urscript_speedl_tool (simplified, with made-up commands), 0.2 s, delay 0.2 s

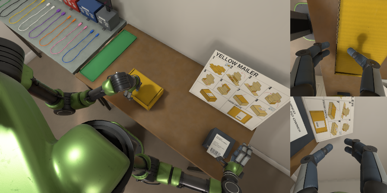R 453 812 64, 59 0 81, 0 -100 0, 29, tips 0 -23 145, 12 22 147, -12 22 146. L -80 864 372, -4 100 -4, 64 5 77, 44, tips 0 31 145, 12 -30 146, -12 -30 147. Base. Camera 1757, -1 93 38, 100 2 0

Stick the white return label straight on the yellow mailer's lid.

right: speedl(in_tool([0.000, 0.000, 0.000, 0.00, 0.00, 0.00]), a=5)
right: rq_move(197)
right: set_thumb([0.000, 0.000, 0.000])
right: set_index([0.000, 0.000, 0.000])
right: set_middle([0.000, 0.000, 0.000])
left: speedl(in_tool([0.000, -0.005, -0.087, 0.00, 0.00, 0.00]), a=5)
left: rq_move(160)
left: set_thumb([0.000, 0.000, 0.000])
left: set_index([0.000, -0.005, 0.000])
left: set_middle([0.000, -0.005, 0.000])
set_base([0.000, 0.000, 0.00])
